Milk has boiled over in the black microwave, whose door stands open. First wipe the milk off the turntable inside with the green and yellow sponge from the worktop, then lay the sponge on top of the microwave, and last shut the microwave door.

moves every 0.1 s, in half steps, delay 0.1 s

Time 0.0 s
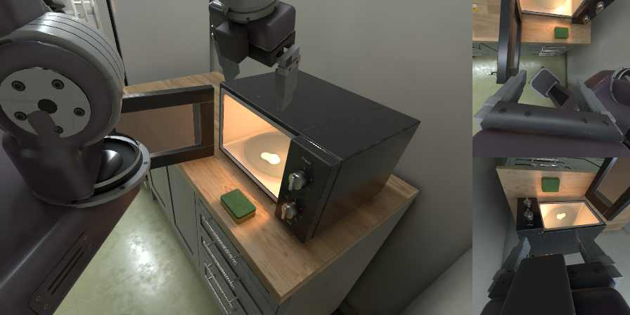C538 R508540344518590539426487565094e445447305 L430539371544590500535483408094e368445330

hold
R507508509501496494500
R517522524500488486500
R514550536494478479500
R499580540485466476500
R484602534470458478500
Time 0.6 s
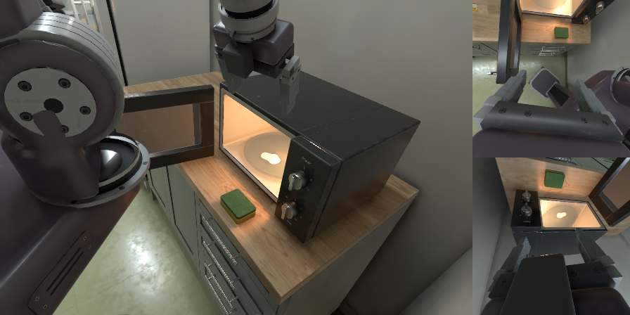C538 R511550351524589538415500553094e456447308 L430539371544590500535483408094e368445330

R477610525456454485500 L498498502
R481604522453454488500
R491592523455456487500
R495582522456460485500
R496580520452458484500e537562629 L498500500
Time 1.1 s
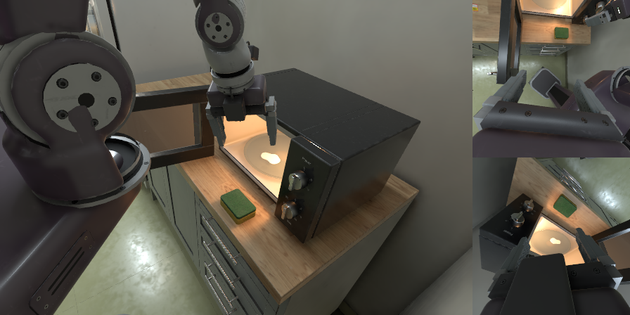C538 R508576357526596509404524511094e480454337 L430539371544590500535483408094e368445330

R494582517448456484500e517580629
R496584516446456481500e502594631
R498582516444458481500e487606629
R500584518442462483500
R500586518440466483500
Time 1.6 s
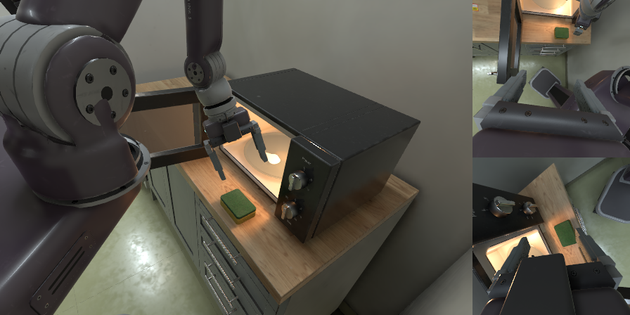C538 R509598362542587474413531461094e481479370 L430539371544590500535483408094e367445330

R500592518437474484500
R498592518437482490500
R494586515442496497500
R491572511455506505500
R491552505471510509500
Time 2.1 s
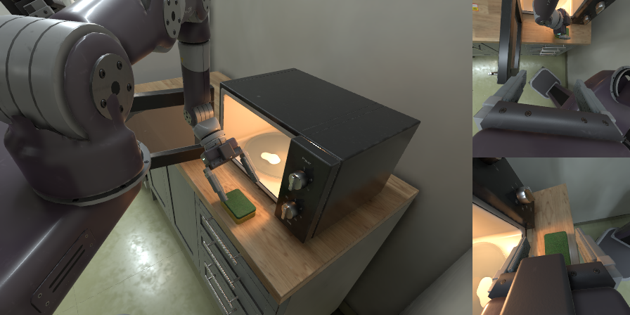C538 R508620367550561439419507441094e475518387 L430539372544590500535483408094e367445330

R494530501483508508500
R496512502494504503500
hold
hold
R500500498500500500500
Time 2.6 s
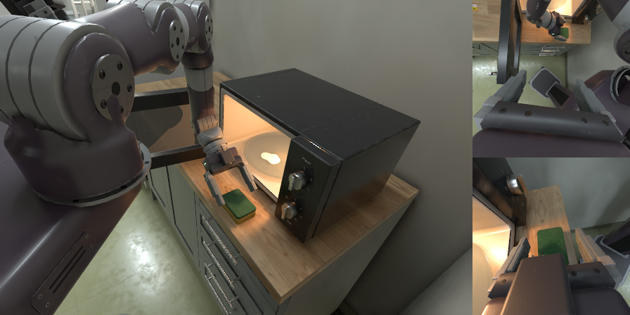C538 R508624367546557432417500444094e476526387 L430539371544590500535483408094e367445330

R500500498
R500504498
R502522498
R504540497500502500500
R506544497
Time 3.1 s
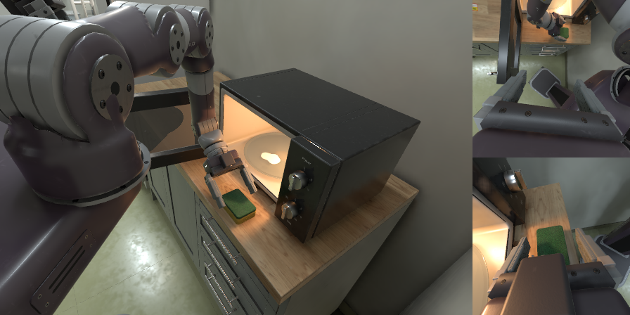C538 R508629367545557431417499445094e476531387 L430539371544590500535483408094e367445330

R504534497502502500500
R502518498
hold
hold
R498498498500500500460
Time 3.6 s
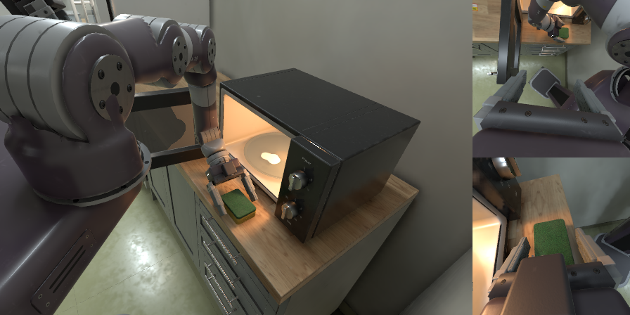C538 R509634367544558431416500446094e477535386 L430539371544590500535483408094e367445330

R498498498500500500460
R498498500500500500473
R498498500500500500494
R500500498
hold
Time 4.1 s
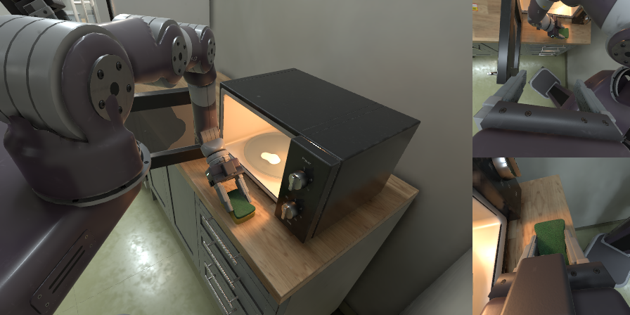C538 R509634367544557431416499446051e477536386 L430539371544590500535483408094e368445330

hold
hold
hold
hold
R502472500500490500500
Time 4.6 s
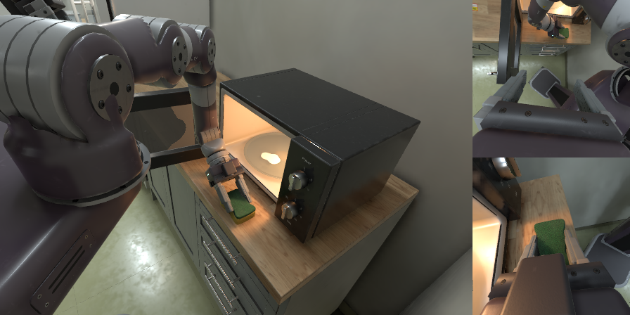C538 R509634367544557431416499446051e477536386 L430539371544590500535483408094e368445330

R503446504500476500500
R504428517500456500500
R505424529500442500500
R505428541500434498500
R506438549500430498500
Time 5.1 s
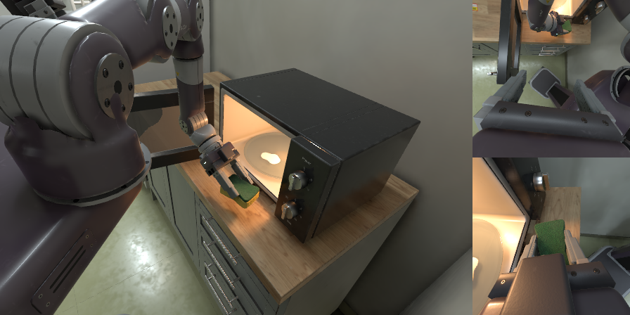C538 R511617373568558455445500416051e469516388 L430539371544590500535483408094e367445330

R508448553500428498500
R508456553500428498500
R505462555500428498500
R505466555500428500500
R505472555500430500500
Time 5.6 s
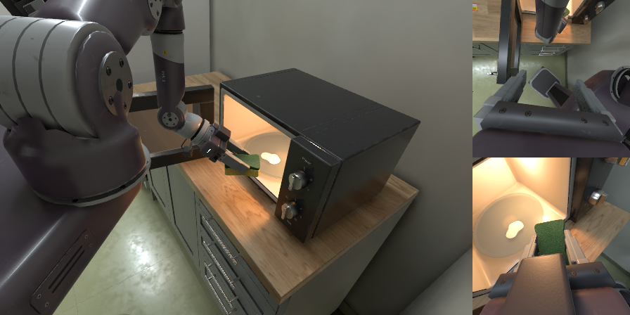C538 R512606388581558506508500400051e464504385 L430539372544590500535483408094e368445330

R505478555500430498500
R504484549500436498500
R501486540500446500500
R501490528500460500500
R500492518502474500500
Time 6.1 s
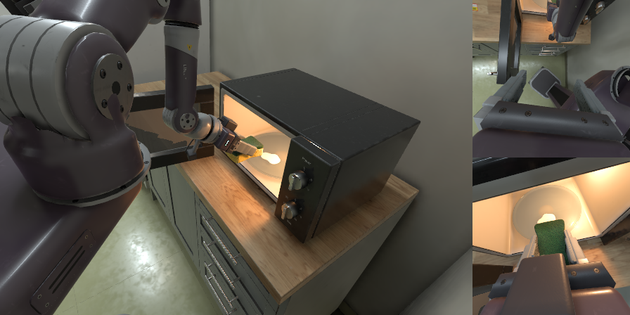C538 R513602400568558545556500417051e475501382 L430539372544590500535483408094e368445330

hold
R500496500500496498500
hold
hold
hold
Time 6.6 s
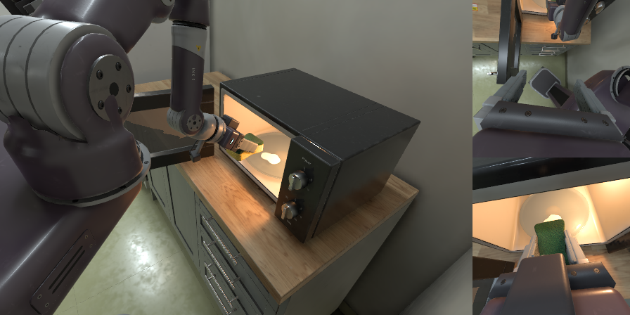C538 R513602401565557549561500420051e477501381 L430539372544590500535483408094e368445330

hold
hold
R498496496
hold
hold
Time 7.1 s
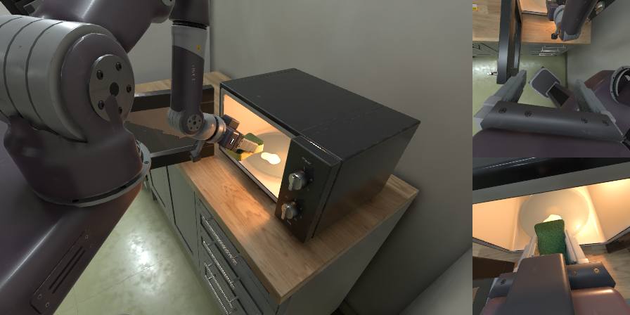C538 R513602400565557549561500420051e477501381 L430539372544590500535483408094e368445330

hold
R517508512500502500500
R539520529502504500500
R561534544500508502500
R574542551500508502500
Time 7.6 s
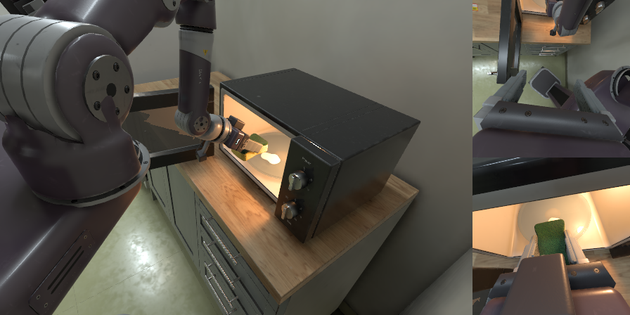C538 R520606406567557548558500419051e482505381 L430539371544590500535483408094e368445330

R576546553500508500500
R569546549500508500500
R547550532
R522552515
R506536503
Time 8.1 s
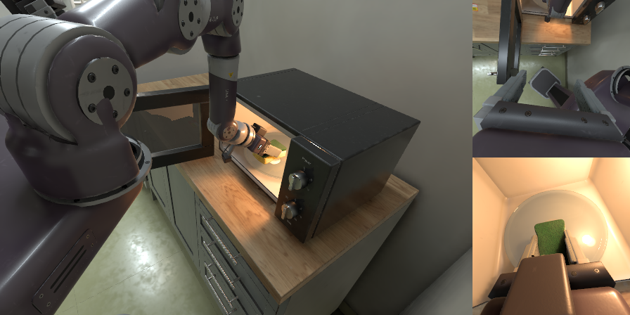C538 R536620417569558544554500416051e490519381 L430539372544590500535483408094e367445330

hold
hold
hold
hold
R503500476
